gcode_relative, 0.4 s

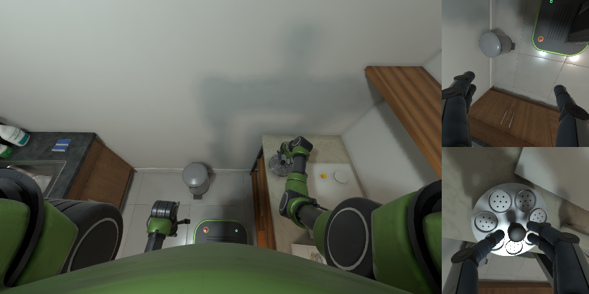R 529 -384 901, -18 -9 -98, -87 -44 20, 36, tips 0 -27 145, 12 27 146, -12 27 147. L 173 231 953, 28 9 -96, -96 -6 -28, 126, tips 0 75 145, 12 -74 147, -12 -74 147. Base. Camera 98 1 1821, 50 1 -87, 3 -100 0

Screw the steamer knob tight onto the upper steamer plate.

T1 G91 G1 X-3.0 Y2.0 Z0.9 A0.1 B0.1 C48.1 S36.4
T1 M100 (thumb) 0.0 -0.9 0.4
